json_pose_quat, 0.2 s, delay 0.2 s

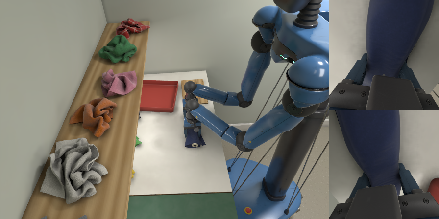R 427 -256 778, 0 0 -100, 100 -1 0, 61. L 427 -93 777, 0 0 -100, -100 1 0, 68. Base. Camera 497 844 1855, 6 -73 -68, -100 -1 -8
{"right": {"position": [0.427, -0.256, 0.778], "rotation": [0.000, 0.709, 0.705, -0.001], "gripper": 0.061}, "left": {"position": [0.427, -0.093, 0.777], "rotation": [0.000, 0.705, -0.709, -0.002], "gripper": 0.068}, "base": [0.000, 0.000, 0.000]}

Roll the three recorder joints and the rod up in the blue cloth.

{"right": {"position": [0.426, -0.256, 0.777], "rotation": [-0.001, 0.707, 0.707, -0.001], "gripper": 0.057}, "left": {"position": [0.428, -0.093, 0.777], "rotation": [-0.001, 0.707, -0.707, -0.001], "gripper": 0.061}}
